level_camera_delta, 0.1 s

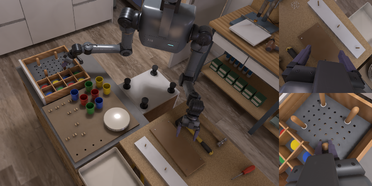R -446 1359 1323, -58 82 4, 6 -1 100, 21. L 418 1227 672, -12 87 -49, -97 -1 22, 94. Camera 1443, 9 78 62, 99 -11 0

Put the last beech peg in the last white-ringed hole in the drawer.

R501501498500500500480 L500500500
